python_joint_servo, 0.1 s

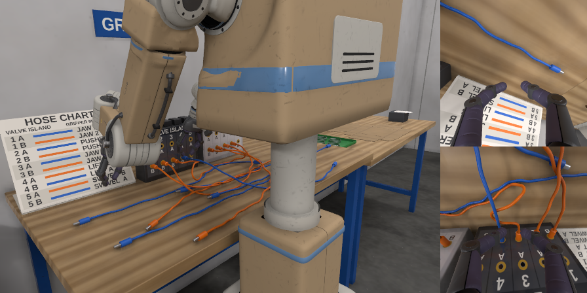R joints 40 -2 -25 65 -48 -76 -15, 522 -98 101, 35 8 -93, 3 99 10, 24, tips 0 -20 146, 0 20 146. L joints 27 2 -13 82 -36 -91 -14, 493 212 94, 31 8 -95, -47 88 -8, 24, tips 0 21 146, 0 -20 146. Torso joints 657. Base. Camera -351 550 416, 70 -66 -27, -69 -73 -3
right.servo_j([0.691, -0.037, -0.429, 1.129, -0.838, -1.329, -0.258])
right.gripper.move(0.024)
right.move_thumb(0.000, -0.020, 0.146)
right.move_index(0.000, 0.020, 0.146)
left.servo_j([0.473, 0.037, -0.222, 1.428, -0.620, -1.593, -0.243])
left.gripper.move(0.024)
left.move_thumb(0.000, 0.021, 0.146)
left.move_index(0.000, -0.020, 0.146)
torso.move(0.657)
base.move(0.000, 0.000, 0.000)

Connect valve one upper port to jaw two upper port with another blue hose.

right.move_thumb(0.000, -0.021, 0.146)
left.servo_j([0.489, 0.021, -0.193, 1.394, -0.520, -1.665, -0.139])
left.move_thumb(0.000, 0.020, 0.146)
